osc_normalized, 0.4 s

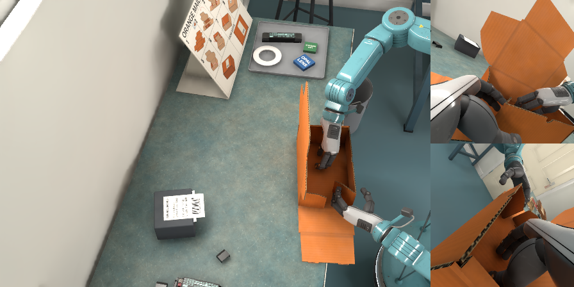R 527 -30 818, 26 7 -96, -15 99 3, 31, tips 14 23 124, 21 69 125, 4 68 124. L 431 91 854, 22 -94 -24, -97 -23 0, 54, tips 15 -12 124, 22 -82 125, 4 -81 125. Base. Camera 577 889 2114, 18 -57 -80, -97 -23 -5

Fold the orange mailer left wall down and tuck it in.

[0.000, 0.000, 0.000, 0.000, 0.000, 0.000, 0.68, 0.000, 0.000, 0.000, 0.000, 0.000, 0.000, 0.000, 0.000, 0.000, -0.020, -0.037, 0.003, 0.000, 0.000, 0.000, -0.10, 0.000, 0.000, 0.000, 0.000, 0.000, 0.000, 0.000, -0.007, 0.000, 0.000, 0.000, 0.000]
